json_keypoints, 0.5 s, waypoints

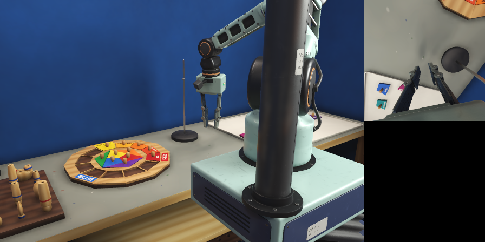R 529 -222 92, 5 -7 -100, 82 58 1, 29. Base. Camera -356 468 448, 81 -51 -30, -54 -84 -2
{"arm": {"points": [522.5, -213.8, 211.4, 508.9, -235.7, 91.6, 548.8, -207.6, 91.9]}, "base": [0.0, 0.0, 0.000]}

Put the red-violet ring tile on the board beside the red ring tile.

{"arm": {"points": [499.0, -382.2, 189.2, 488.0, -402.9, 69.0, 509.8, -359.2, 69.4]}}
